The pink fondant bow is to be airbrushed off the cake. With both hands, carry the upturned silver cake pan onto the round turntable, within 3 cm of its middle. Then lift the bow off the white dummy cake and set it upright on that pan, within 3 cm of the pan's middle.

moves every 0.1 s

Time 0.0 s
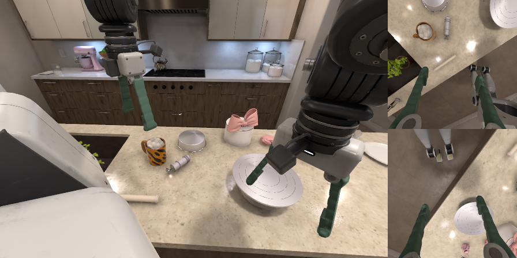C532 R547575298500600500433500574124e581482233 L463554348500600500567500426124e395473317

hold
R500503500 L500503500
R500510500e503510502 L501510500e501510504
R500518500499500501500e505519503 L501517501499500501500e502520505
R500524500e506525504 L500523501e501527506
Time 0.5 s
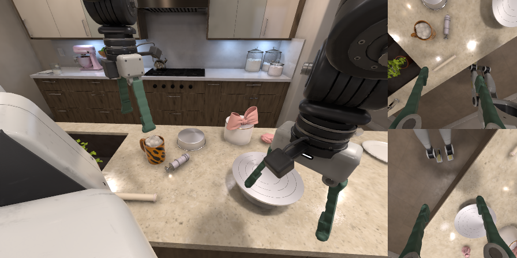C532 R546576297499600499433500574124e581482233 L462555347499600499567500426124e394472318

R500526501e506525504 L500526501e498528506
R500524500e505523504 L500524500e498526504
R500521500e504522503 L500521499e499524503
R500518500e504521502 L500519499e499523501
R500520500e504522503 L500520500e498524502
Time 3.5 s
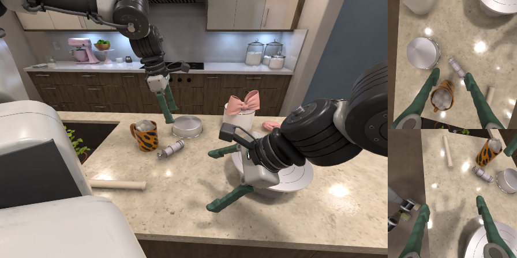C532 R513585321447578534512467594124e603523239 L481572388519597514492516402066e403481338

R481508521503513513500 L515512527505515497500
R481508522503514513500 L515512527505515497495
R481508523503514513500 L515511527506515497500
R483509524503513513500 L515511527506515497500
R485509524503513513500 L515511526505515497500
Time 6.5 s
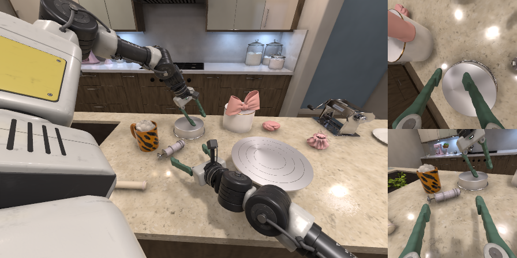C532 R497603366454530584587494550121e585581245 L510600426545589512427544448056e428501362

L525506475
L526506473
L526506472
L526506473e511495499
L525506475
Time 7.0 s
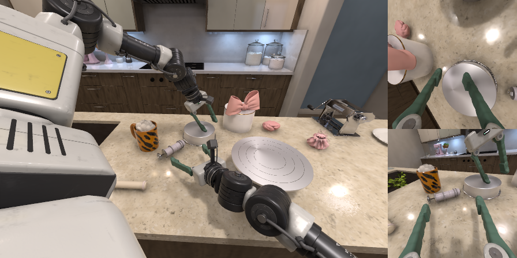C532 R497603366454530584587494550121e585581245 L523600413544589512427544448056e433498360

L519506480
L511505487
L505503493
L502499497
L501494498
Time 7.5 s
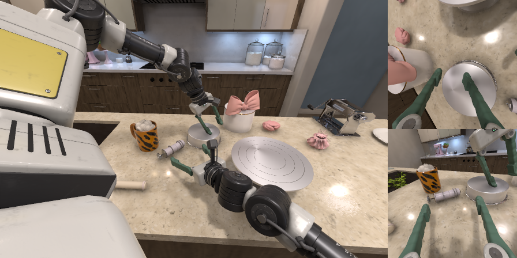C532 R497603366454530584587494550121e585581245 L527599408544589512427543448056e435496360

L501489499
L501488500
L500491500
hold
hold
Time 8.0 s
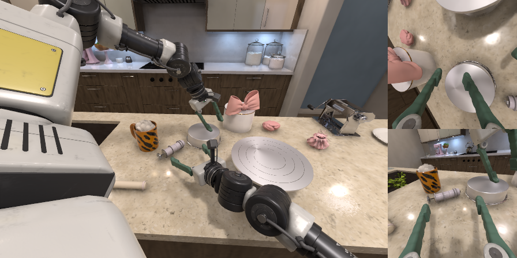C532 R497603366454530584587494550121e585581245 L527595407545589511427544447056e434494358

hold
R501502503501501501500 L494497509501503502497
R503505506502502501500 L487495519502506505493
R502507509502503502500 L481494529502508507500
R501507511503504503500 L477495537503509508494
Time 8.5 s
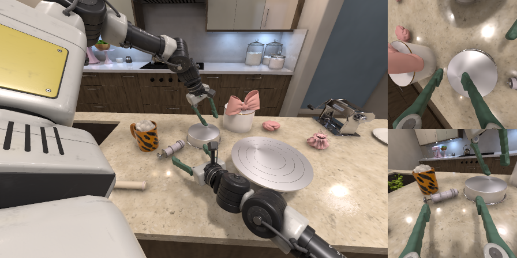C532 R497605369456526586588495547121e583583245 L521593417539591510419539456047e437493358

R502508513503505504500 L475499542503510509500
R505508515503505504500 L474505542503511509497
R507507516503504503500 L477516538503510509500
R508507516503503502500 L481526531503509509500
R508506514502503502500 L488531518503507508500
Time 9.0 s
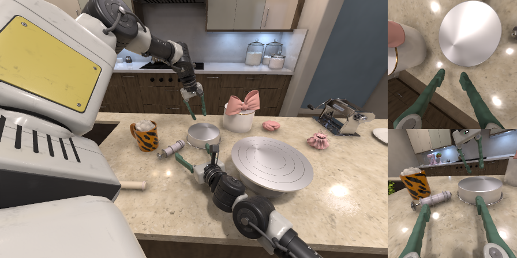C532 R500608377461520590591498541121e577588245 L509599435527596508408528472041e452499361

R507505511502502502500 L496530505502506506500
R505503508501502501500 L499525496502503504500
R504503506 L501519494502502502500e503506503
R502501507501501501500 L502513492501501501500e498505503
R501501508 L502509492500500501500e496504502
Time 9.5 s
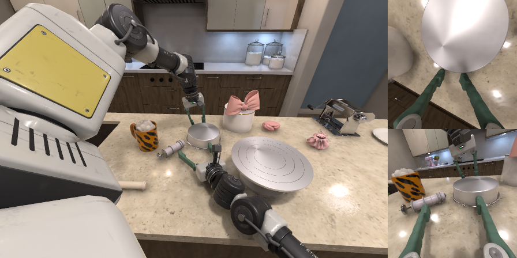C532 R503611382463517591593499538121e573589246 L509612434520598509405522479041e456505364

R499500508 L503504492e496501501
R499500507 L502501492e496500501
R499500505 L502499494
R499500504 L501500495
hold
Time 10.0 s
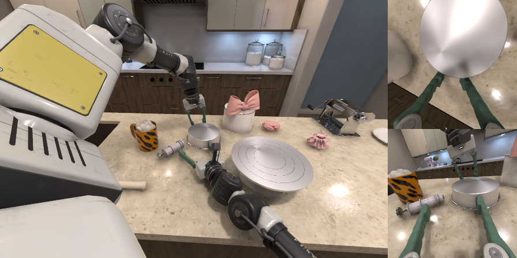C532 R503611385464517592593499537121e570588248 L509612432520598510405521479041e454505364

L502500496
hold
hold
R497492501 L501493495
R497483499 L501484493
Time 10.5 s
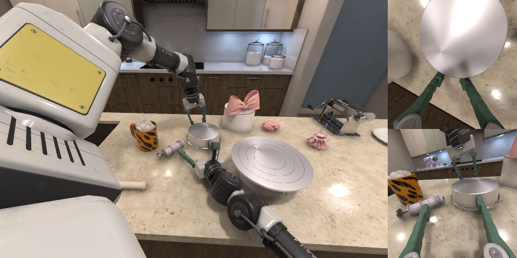C532 R503610384465516592593499536121e570588247 L509611431520598510405521479041e453504363

R498473494500497500500 L500473488498499500500e490486494
R499465488500496500500 L499464482498498500500e486481492
R501459483500495500500 L500458477498497499500
R504457479500493500500 L501457473497496499500
R508457476501492501500 L504458470496495500500e486480488
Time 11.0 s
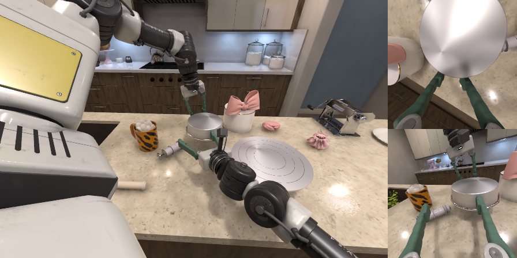C532 R504591376462516591592499539121e582582246 L508593424520597510406522474041e446493358

R513460474501492501500 L508460468496495500500
R519466472501491501500 L512465466495494499500
R524470471501491501500 L516470464495493499500
R529477470501490501500 L521477463495493499500e498493495
R533483470501490501500 L526482463495494498500e500498499
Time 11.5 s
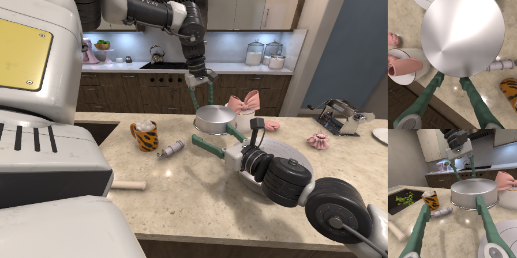C532 R516574360452513587587500549121e602576235 L514576407520598507410522462041e441485353

R536491471500490501500 L529490464495494498500e505499499
R538495472501491501500 L531495465496494499500
R539500472501491500500 L532499464496494499500
R539503472501491501500 L534502465496494498500e512508506
R539506473501492501500 L534506465496495498500e513511508
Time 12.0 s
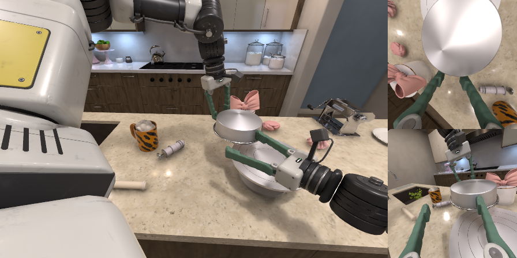C532 R540572343441511580580500560121e619574216 L531574388522597505417521448041e445486354

R538510474500492501500 L534509466496496498500
R537511473500492501500 L534511466497496498500
R536513473500493501500 L534512465497496498500e519513507
R532514475501494500500 L531513468497497498500e518515508
R526515479501494500500 L526514472497498498500
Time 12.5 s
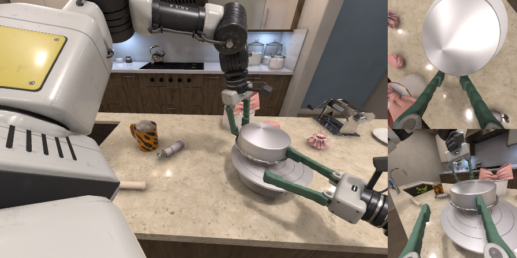C532 R560579329434509575575500566121e628575197 L547581373524597503423521440041e455491356

R518514484 L520513478498499498500
R512513488500496500500 L515512482e510510504
R506511493 L511510487499500499500e507513506
R502510497 L507509491e504512506
R499507499 L505507495
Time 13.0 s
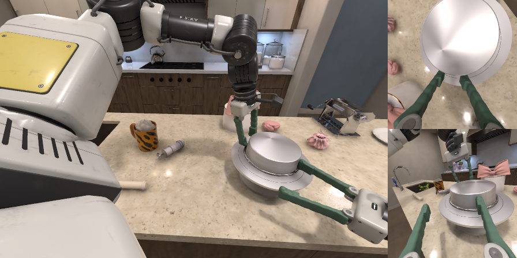C532 R567585323432509573573500568121e629576189 L552587367525597503424521438041e460496358

R497505500 L504504496
L503502496499501499500
R496501501
hold
hold
R498501500 L501500499499501499510
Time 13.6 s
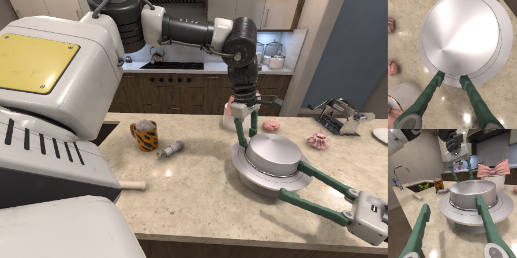C532 R567586323432509573573500568121e629577189 L553588366525597502425521438041e461497359

R499500497 L499500501
R502500495 L497499505500501500500
R505499493 L494497509500500500500
R510496492 L495488516499495498500
R512492492500500499500 L497478523497489495500
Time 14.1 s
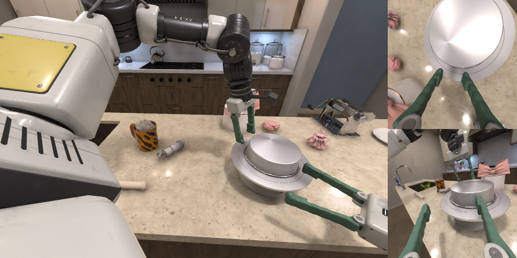C532 R570585320431509572572500569121e630576187 L551584372528596502428522434051e457497359

R512490491500500498500 L499471528496485494500
R512491490500500498500 L500470531496484494504
R512491488500500498500 L501471531496484494500
R512491487501500498500 L502474531496484493509
R510492486501500498500 L504475531497484493500
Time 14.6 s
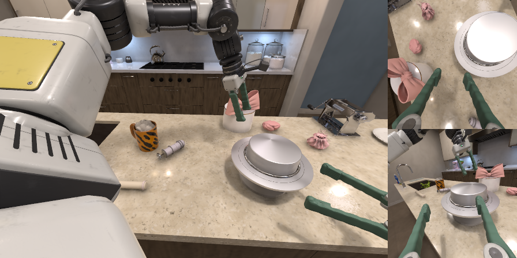C532 R576580314432511572572497569121e633571180 L551570387537593504451523416060e451495359

R509493485500500498500 L505477531497484494504
R508492484500499498500 L506480530496484494500
R507493484 L507483529496484494506
R506494484501500498500e503491483 L507485530497483493500
R504494483 L507487529497483493505
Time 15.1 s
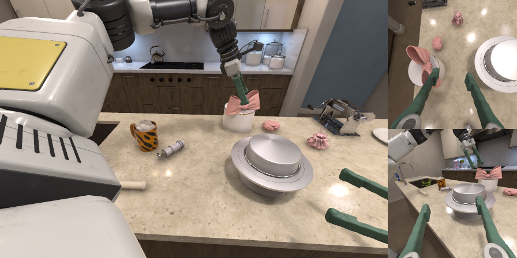C532 R580576305432513572572493569121e635567171 L554559405547588511485520403073e453496359

R503495485500500499500 L507489528496484494500
R501497488500500499500 L508492527496484494504
R502498494 L509495527497484493500
R501500498 L508498526497484493505
L507501525496484494500
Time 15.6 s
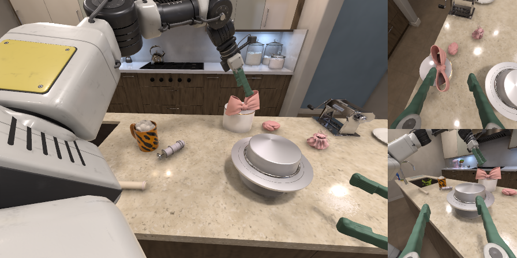C532 R581575301433514573572492569121e635565166 L559556419552583519516512402084e457499361

L507503523496484494500e507513505
L507506521497484494500
L505508520497484494500
L504508516497486494500
L503509513497489495500
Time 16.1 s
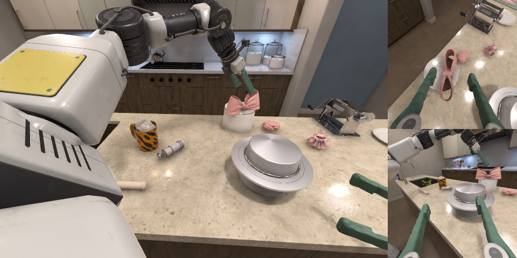C532 R581575301433514572572493569121e635565166 L561560429554579528543502410084e460505363

L502508509498492497500
L502506506499494498500
L501503503
hold
hold
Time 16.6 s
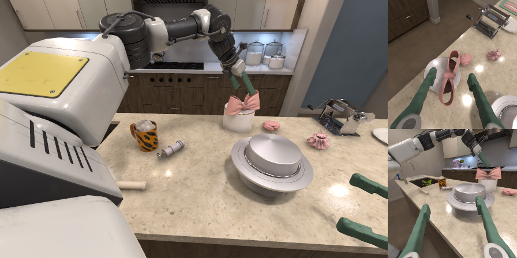C532 R581575301433514572572493569121e635565166 L562562432554578531550500413084e460507364

hold
L502507500
L504515501
L505523503
L506527505
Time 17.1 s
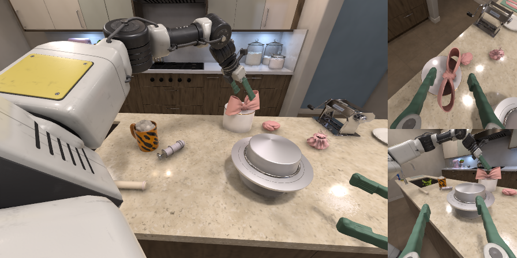C532 R581575301433514572572493569121e635566166 L564569433554578531550500413084e461510365

L506531505500501500500
L507529504500501500497
L506524503500501499500
L504518502500501499496
L503512501
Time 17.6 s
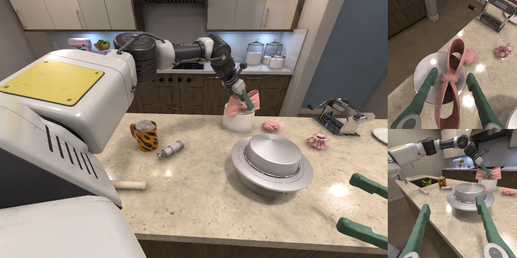C532 R581575301433514572572493569121e635565166 L567582434555578529548499412079e463517367

L502509500
L502506500
L501505501
hold
hold
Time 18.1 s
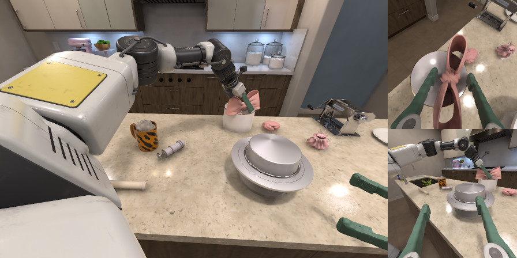C532 R581575301433514572572493569121e635565166 L567585435555578530548499412079e464519367

L500500500500500500468
hold
hold
hold
hold
hold
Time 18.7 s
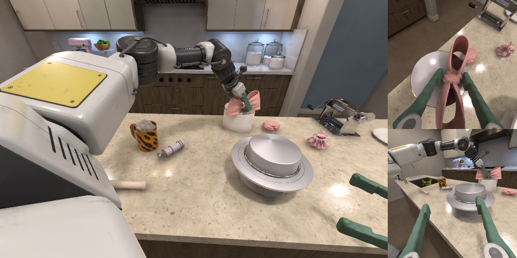C532 R581575301433514572572493569121e635566166 L567585435555578530548499412051e464519367

hold
hold
L500499500500500500497
hold
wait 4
L500493497500501500500
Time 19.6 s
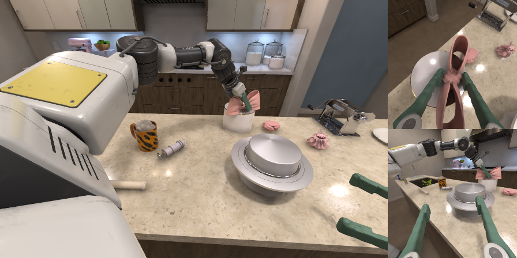C532 R581575301433514572572493569121e635566166 L567585435555578529548499412049e464519367

L500485492
L499480479500503500500
L499478466500505500500
L499479457500506500500
L500483451500507500500e479491500
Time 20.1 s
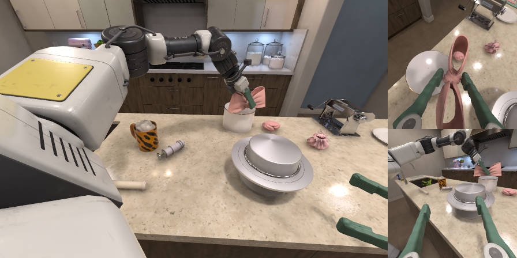C532 R581575301432514572572493569121e635566166 L567576424557578527543500410048e457513367

L502486449500508501500e483495500
L503488448500509501500e487494499
L504490447499510500500
L504492447499510500500
L504494447499509500500
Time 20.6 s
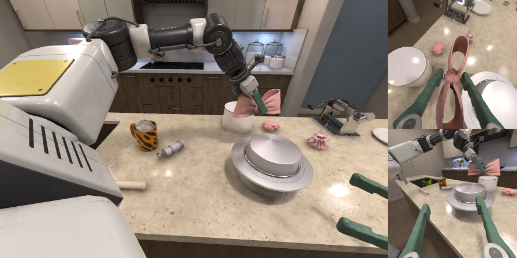C532 R581575301432514572572493569121e635565166 L569569393561578517527500404048e449509366

L504496447499509500500
L503498447499509500500
L502501447499509501500
L501505448499508501500e503500500
L501508451499507500500
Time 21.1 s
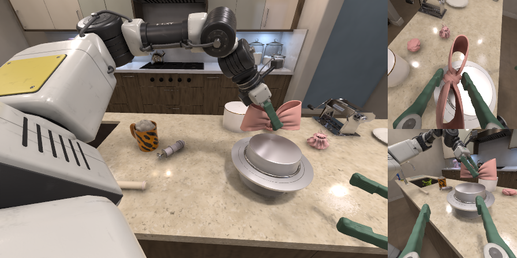C532 R581575301432514572572493569121e635565166 L570569365562578508512500401048e448507365

L500512459499506500500
L499513468500504500500
L499512480500503500500
L499510489
L499508495
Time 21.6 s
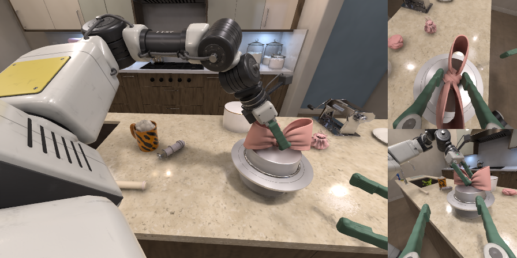C532 R581575301432514572572493569121e635566166 L570575349562578503505500400048e450509366

L500505499
L500502500
hold
hold
hold
L500500500500500500527
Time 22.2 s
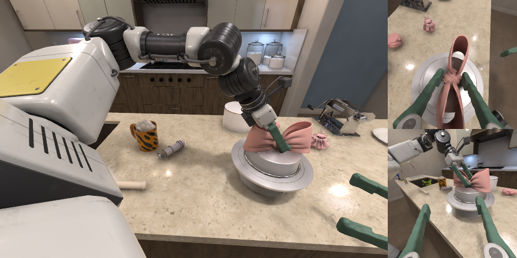C532 R581575301433514572572493569121e635565166 L570576349562578503505500400048e450509366

hold
L500500500
hold
hold
hold
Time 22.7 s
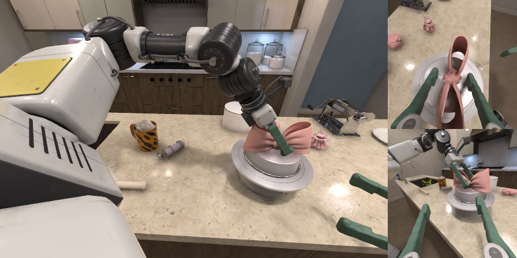C532 R581575301433514572572493569121e635566166 L570576349563578503505500400076e450509366

L500497500500500500506
L500491500
L499481500500500500507
L498471500e497489496
L496462500500500500506e495485494
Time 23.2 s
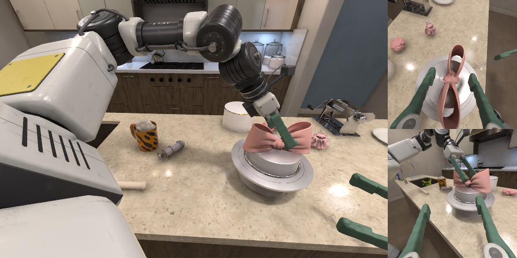C532 R581575301433514572572493569121e635566166 L569567349563578503505500400091e449506365

L494456500e494482492
L494457499500500500504
L495462499
L496470499
L497478500
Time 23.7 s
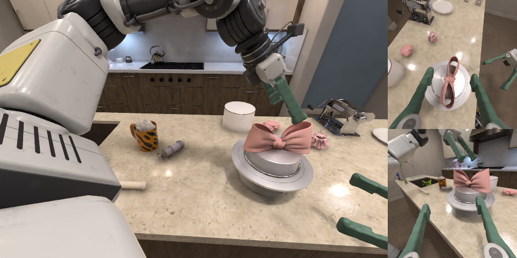C532 R581575301432514572572493569121e635566166 L566546349563578503505500400099e446497360

L498486500
L499494501
hold
hold
hold
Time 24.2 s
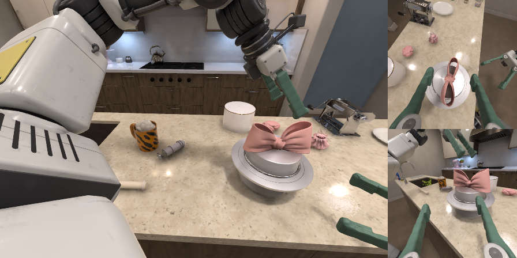C532 R581575301432514572572493569121e635565166 L566544349563578503505500400099e445495359

hold
hold
hold
hold
hold
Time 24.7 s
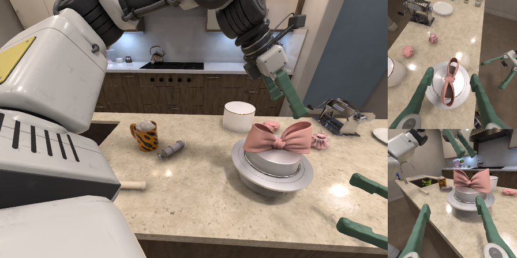C532 R581575301433514572572493569121e635565166 L566544349563578503505500400099e445495359

done
